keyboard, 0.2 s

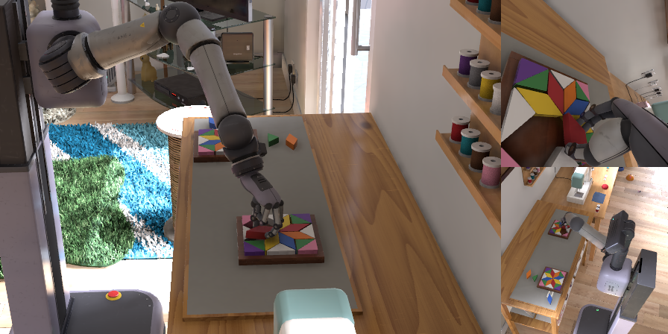R 22 788 1331, -13 99 -5, 72 5 -69, 25, tips 12 19 105, 20 56 106, 5 57 105, -8 35 50. Base. Camera 839, 0 44 90, 100 1 0

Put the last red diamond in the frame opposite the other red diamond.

> a1 f2 s2 i1 l4 x15
